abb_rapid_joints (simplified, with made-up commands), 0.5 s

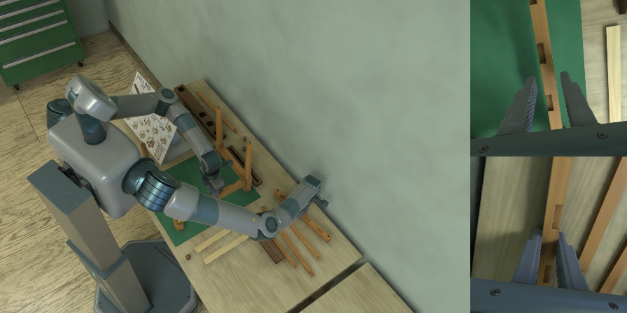R joints 38 40 -38 55 -128 78 100, 628 -520 785, -1 0 -100, -99 15 0, 19. L joints 68 -7 -106 94 -114 79 -90, 399 -169 887, 0 0 -100, -29 -96 0, 36. Torso joints 874. Base. Camera -289 -832 2448, 47 37 -80, 64 -77 2
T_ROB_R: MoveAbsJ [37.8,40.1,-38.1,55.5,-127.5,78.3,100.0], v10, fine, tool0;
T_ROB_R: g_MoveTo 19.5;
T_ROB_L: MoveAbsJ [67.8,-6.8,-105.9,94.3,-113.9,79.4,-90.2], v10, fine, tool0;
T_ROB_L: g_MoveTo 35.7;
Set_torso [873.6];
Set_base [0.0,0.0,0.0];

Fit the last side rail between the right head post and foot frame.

T_ROB_R: MoveAbsJ [37.8,41.8,-37.8,60.2,-126.9,81.1,102.1], v40, fine, tool0;
T_ROB_R: g_MoveTo 0.4;
T_ROB_L: MoveAbsJ [68.7,-3.3,-105.1,98.1,-113.8,80.2,-86.5], v40, fine, tool0;
T_ROB_L: g_MoveTo 41.0;
